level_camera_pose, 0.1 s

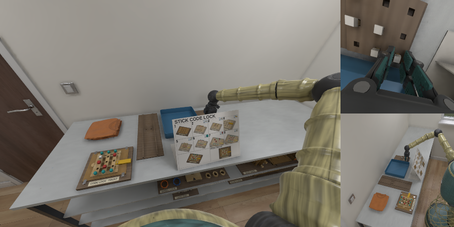R 301 602 696, -1 100 0, 19 0 -98, 23. Base. Camera 1501, 0 60 80, 100 0 0
R575651424499600500519500402023 B500500500

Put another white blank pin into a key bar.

R575651424499600500519500402024
